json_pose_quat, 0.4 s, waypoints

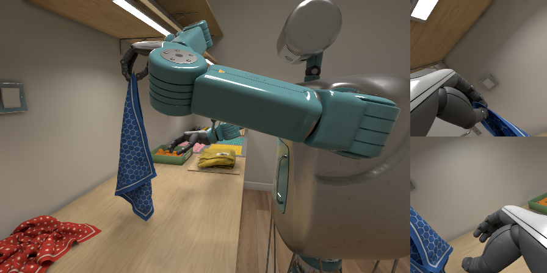R 505 -77 1002, 56 69 -47, 79 -61 4, 41, tips 15 19 124, 21 75 125, 4 75 125. L 583 57 1253, 52 10 -85, -82 -21 -53, 0, tips 15 -42 123, 21 -55 125, 4 -52 124. Base. Camera 251 617 1220, 19 -96 -22, -98 -20 1
{"right": {"position": [0.505, -0.077, 1.002], "rotation": [0.212, -0.765, -0.384, -0.472], "gripper": 0.041, "thumb": [0.015, 0.019, 0.124], "index": [0.021, 0.075, 0.125], "middle": [0.004, 0.075, 0.125]}, "left": {"position": [0.583, 0.057, 1.253], "rotation": [0.206, -0.757, 0.594, -0.180], "gripper": 0.000, "thumb": [0.015, -0.042, 0.123], "index": [0.021, -0.055, 0.125], "middle": [0.004, -0.052, 0.124]}, "base": [0.000, 0.000, 0.000]}

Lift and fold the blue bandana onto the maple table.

{"right": {"position": [0.503, -0.059, 1.001], "rotation": [0.198, -0.776, -0.368, -0.473], "thumb": [0.016, 0.019, 0.124], "middle": [0.004, 0.076, 0.125]}, "left": {"position": [0.580, 0.071, 1.253], "rotation": [0.217, -0.809, 0.524, -0.153], "gripper": 0.001, "thumb": [0.016, -0.050, 0.120], "index": [0.021, -0.049, 0.123], "middle": [0.004, -0.051, 0.124]}}
